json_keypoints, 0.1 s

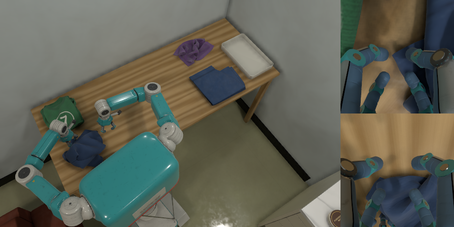R 420 -91 870, 2 10 -99, -51 86 7, 50, tips 0 -32 123, 32 0 124, 0 32 123, -31 0 123. L 524 124 809, 8 -1 -100, -42 -91 -2, 33, tips 0 23 124, 23 0 123, 0 -23 123, -23 0 123. Base. Camera -362 79 2351, 36 -31 -88, -65 -76 0
{"right": {"points": [417.6, -102.7, 989.5, 438.0, -121.0, 867.6, 402.4, -60.8, 872.7], "thumb": [0.0, -31.6, 123.0], "index": [31.6, 0.0, 123.5], "middle": [0.0, 31.9, 123.4], "ring": [-31.4, 0.0, 123.3]}, "left": {"points": [514.6, 125.5, 928.2, 512.6, 99.8, 808.1, 534.8, 147.9, 809.1], "thumb": [0.0, 23.2, 123.5], "index": [23.2, 0.0, 123.2], "middle": [0.0, -23.2, 123.1], "ring": [-22.9, 0.0, 123.0]}, "base": [0.0, 0.0, 0.000]}

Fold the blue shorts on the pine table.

{"right": {"points": [417.6, -102.7, 989.5, 438.0, -120.9, 867.5, 402.5, -61.0, 872.7], "thumb": [0.0, -31.3, 123.7], "index": [31.8, 0.0, 123.5], "middle": [0.0, 32.0, 123.4], "ring": [-31.1, 0.0, 123.3]}, "left": {"points": [514.5, 124.9, 917.6, 512.0, 99.9, 797.3, 535.0, 147.5, 798.6], "thumb": [0.0, 23.4, 123.6], "index": [23.5, 0.0, 123.5], "middle": [0.0, -22.9, 123.3], "ring": [-23.3, 0.0, 123.1]}, "base": [-0.1, 0.0, 0.000]}
